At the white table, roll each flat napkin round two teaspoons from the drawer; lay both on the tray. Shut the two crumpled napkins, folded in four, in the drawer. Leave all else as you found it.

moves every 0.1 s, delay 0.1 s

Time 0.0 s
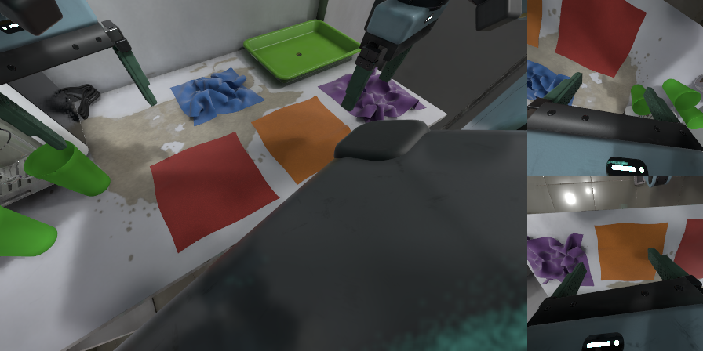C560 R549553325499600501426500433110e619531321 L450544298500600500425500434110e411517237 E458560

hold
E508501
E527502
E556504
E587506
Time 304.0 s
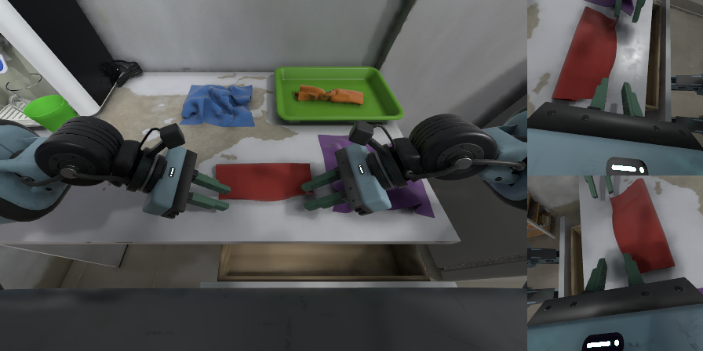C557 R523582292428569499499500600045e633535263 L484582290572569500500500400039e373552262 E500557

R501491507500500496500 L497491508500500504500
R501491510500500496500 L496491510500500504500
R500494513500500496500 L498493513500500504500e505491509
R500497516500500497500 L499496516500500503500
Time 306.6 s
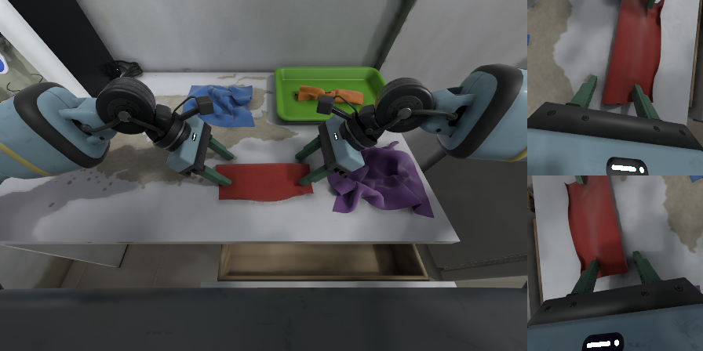C557 R523588312441581499499501600062e622534275 L483588311559581499500499400059e383552274 E500557

L500500500500500500497
hold
hold
R500500500500500500496
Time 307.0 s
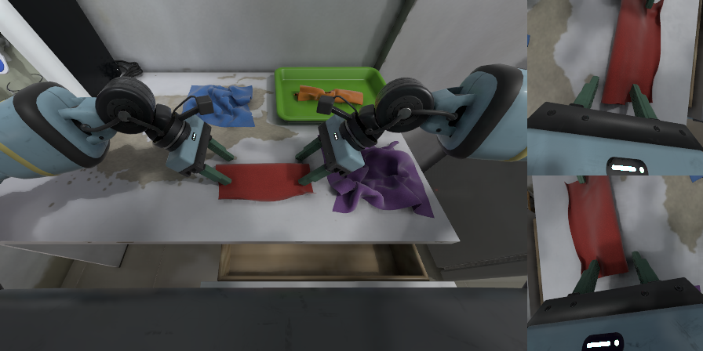C557 R523588312441581499499501600059e622534275 L483588311559581499500499400056e383552274 E500557

L500500500500500500497
R500500500500500500497
L500500500500500500497
R500500500500500500496
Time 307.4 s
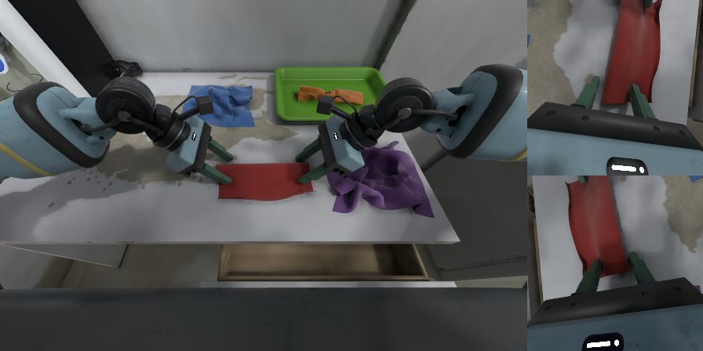C557 R523588312441581499499501600052e622534275 L483588311559581499500499400050e383552274 E500557

L500500500500500500497
R500500500500500500497
L500500500500500500497
R500500500500500500497
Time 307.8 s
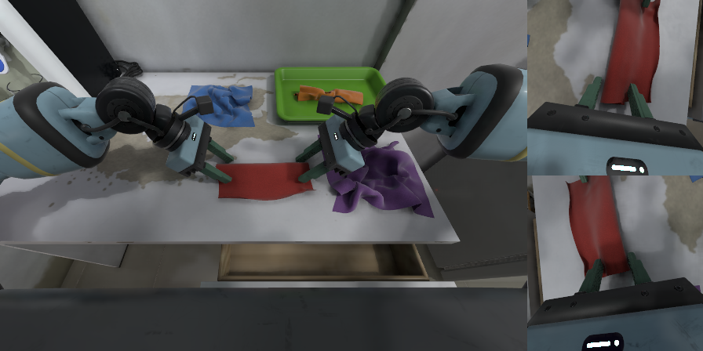C557 R523588312441581499499501600045e622534275 L483588311559581499500499400044e383552274 E500557

L500500500500500500497
R500500500500500500497
hold
hold
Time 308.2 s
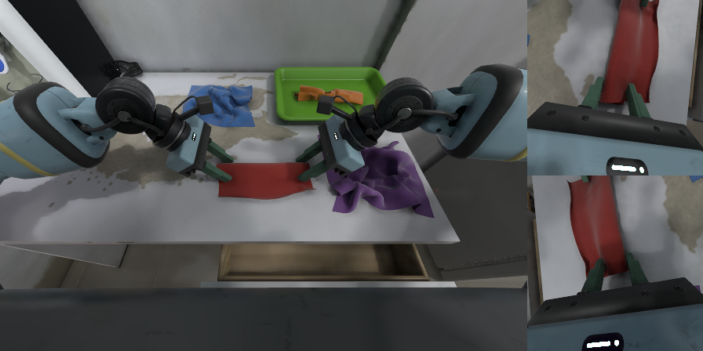C557 R523588312441581499499501600039e622534275 L483588311559581499500499400041e383552274 E500557

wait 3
R500500500500500500503
hold
hold
R500500500500500500497
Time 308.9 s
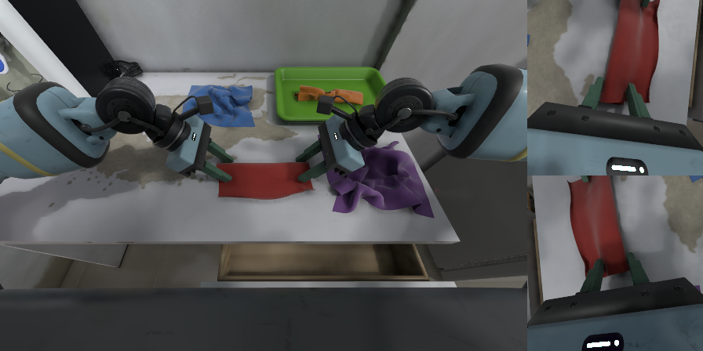C557 R523588312441581499499501600042e622534275 L483588311559581499500499400041e383552274 E500557

hold
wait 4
R500500500500500500503
hold
hold
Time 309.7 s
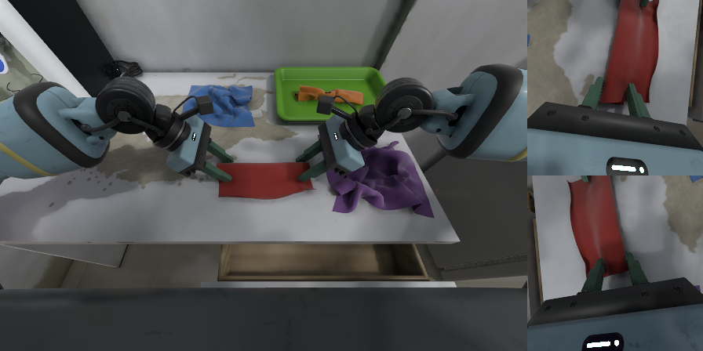C557 R523588312441581499499501600042e622534275 L483588311559581499500499400041e383552274 E500557

R500500500500500500497
hold
hold
hold
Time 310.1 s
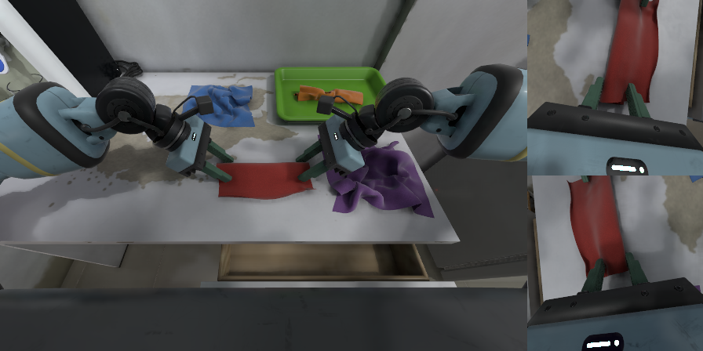C557 R523588312441581499499501600039e622534275 L483588311559581499500499400041e383552274 E500557

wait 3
R500500500500500500503
hold
R500500500500500500497
hold
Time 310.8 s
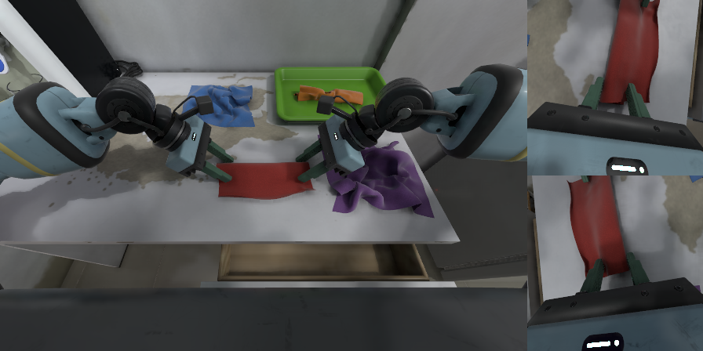C557 R523588312441581499499501600042e622534275 L483588311559581499500499400041e383552274 E500557

hold
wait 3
R500500500500500500503
hold
hold
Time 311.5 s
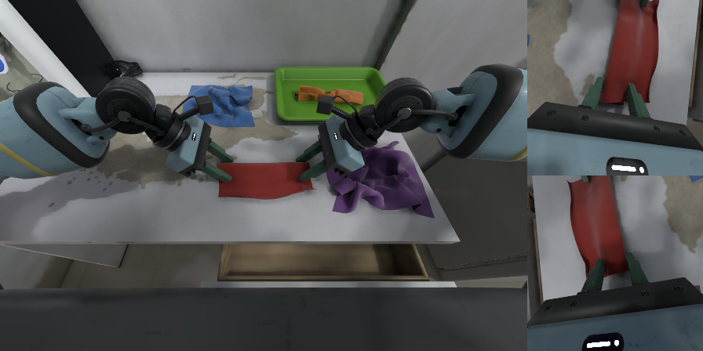C557 R523588312441581499499501600042e622534275 L483588311559581499500499400041e383552274 E500557

R500500500500500500497
hold
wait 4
R500500500500500500503
hold
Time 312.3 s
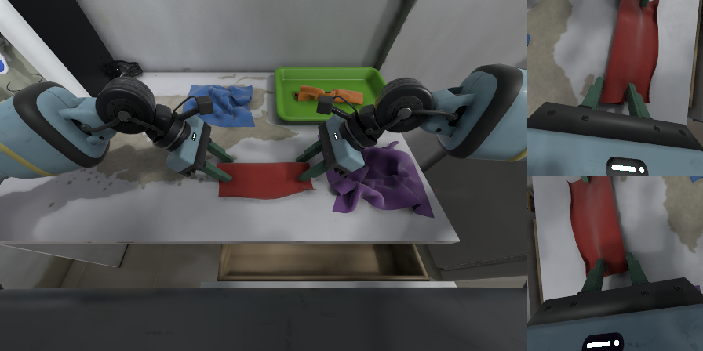C557 R523588312441581499499501600039e622534275 L483588311559581499500499400041e383552274 E500557

hold
R500500500500500500497 L500500500500500500497
hold
R500500500500500500497 L500500500500500500497
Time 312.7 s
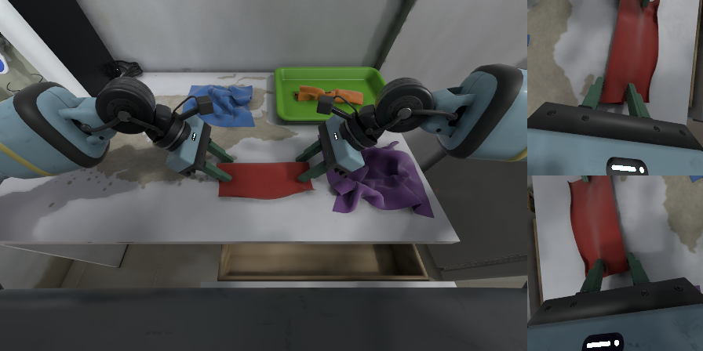C557 R523588312441581499499501600039e622534275 L483588311559581499500499400038e383552274 E500557

hold
R500500500500500500497 L500500500500500500497
hold
R500500500500500500497 L500500500500500500497
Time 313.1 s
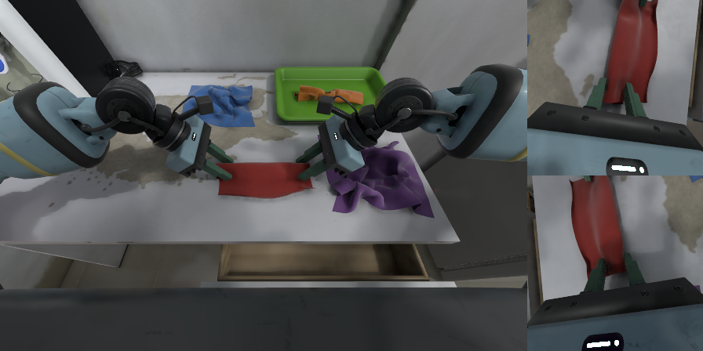C557 R523588312441581499499501600033e622534275 L483588311559581499500499400032e383552274 E500557

hold
R500500500500500500497 L500500500500500500497
hold
hold
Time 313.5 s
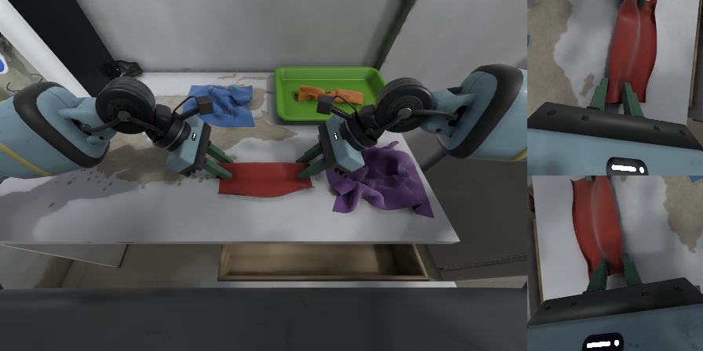C557 R523588312441581499499501600027e622534275 L483588311559581499500499400026e383552274 E500557

hold
hold
hold
hold
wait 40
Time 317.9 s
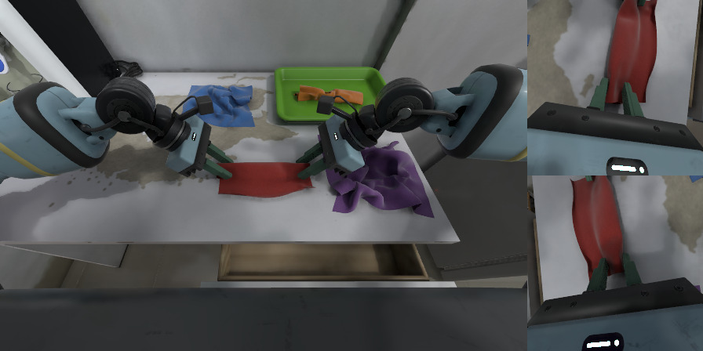C557 R523588312441581499499501600027e622534275 L483588311559581499500499400026e383552274 E500557

hold
R500500500500500500497 L500500500500500500497
hold
R500500500500500500497 L500500500500500500497
hold
R500500500500500500497 L500500500500500500497
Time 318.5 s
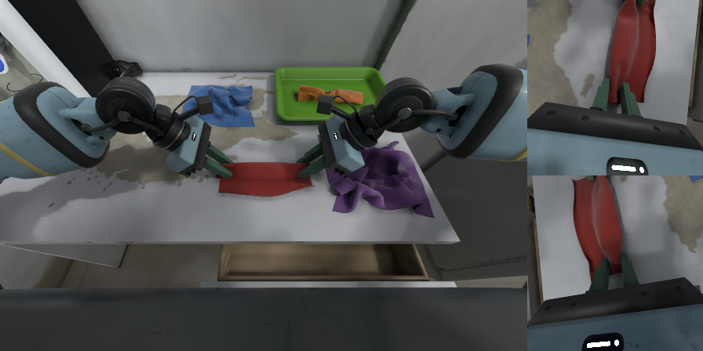C557 R523588312441581499499501600021e622534275 L483588311559581499500499400020e383552274 E500557

hold
R500500500500500500497 L500500500500500500497
hold
R500500500500500500497 L500500500500500500497
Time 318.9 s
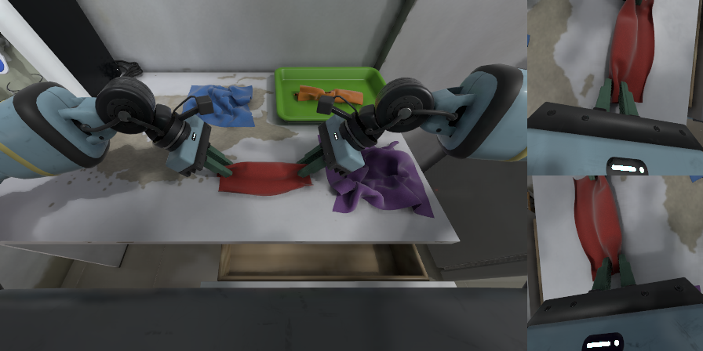C557 R523588312441581499499501600015e622534275 L483588311559581499500499400015e383552274 E500557

hold
R500500500500500500497 L500500500500500500497
hold
R500500500500500500497 L500500500500500500497
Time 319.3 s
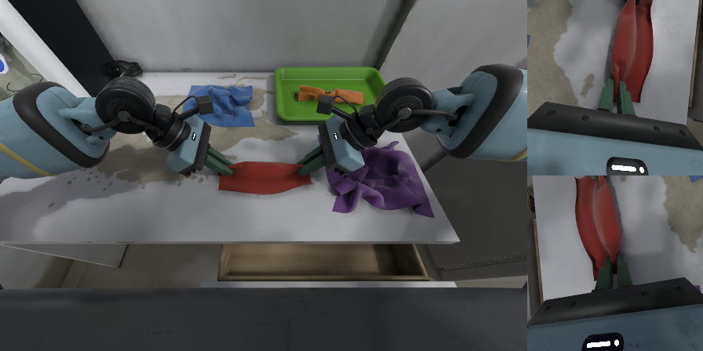C557 R523588312441581499499501600009e622534275 L483588311559581499500499400008e383552274 E500557

hold
hold
hold
R500500500500500500497 L500501500500500501497
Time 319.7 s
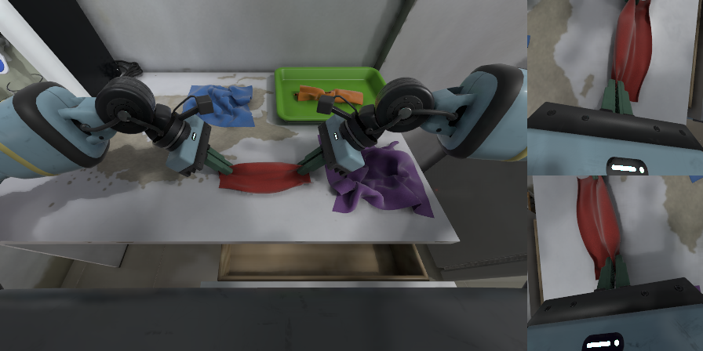C557 R523588312441581499499501600005e622534275 L483588311559581499500499400003e383552274 E500557

hold
L499501500500500500500
L499500500500500500506
hold
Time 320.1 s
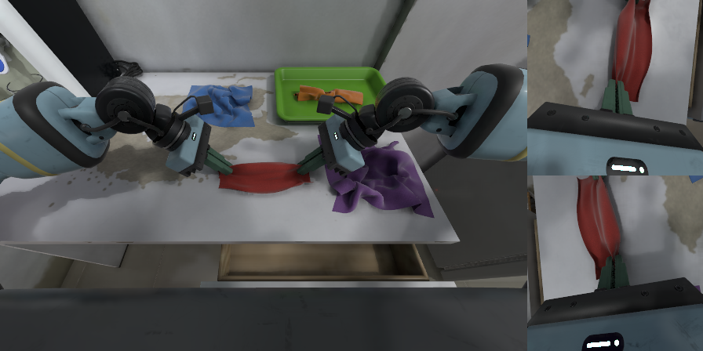C557 R523588312441580499499501600003e622534275 L483588311559581499500499400003e383552274 E500557

R500501500500500500506
L500501500
hold
hold
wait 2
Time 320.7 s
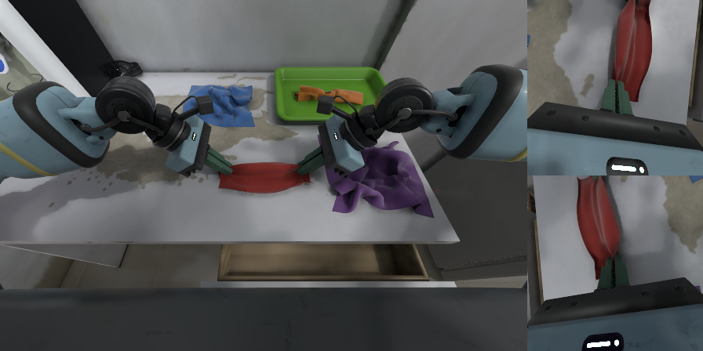C557 R523588312441580499499501600004e622534275 L483588311559581499500499400003e383552274 E500557

R500499500 L500500500
R500498500 L500498500
R500497501 L500497500
R500496501 L500496500
R500494500501501499500 L500494500
